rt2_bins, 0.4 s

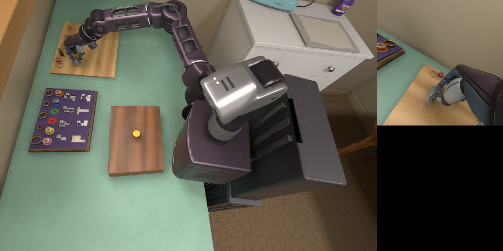R 561 -357 833, 7 16 -98, 100 5 7, 1, tips 12 29 105, 13 48 105, 5 37 59, -9 34 53, -18 33 47. Base. Camera 195 201 1490, -16 -47 -87, -97 -9 23

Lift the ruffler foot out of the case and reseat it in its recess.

0 128 128 124 128 128 128 255 129 128 128 128 128 128 128 128 128 128 128 128 128 128 128 128 128 128
